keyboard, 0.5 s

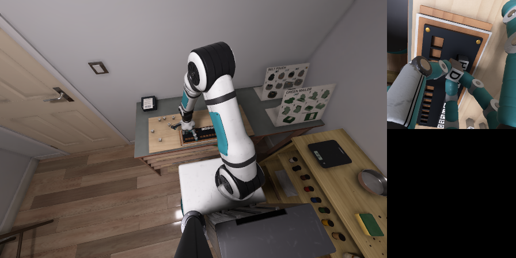R -41 825 459, 0 100 0, 50 1 87, 14, tips 0 -14 147, 91 -29 144, 10 14 147, -8 11 145, -91 -30 144. Base. Head -10 60. Camera 1747, 0 87 50, 100 0 0

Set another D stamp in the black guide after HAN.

> d67 f11 w30 q15 x14
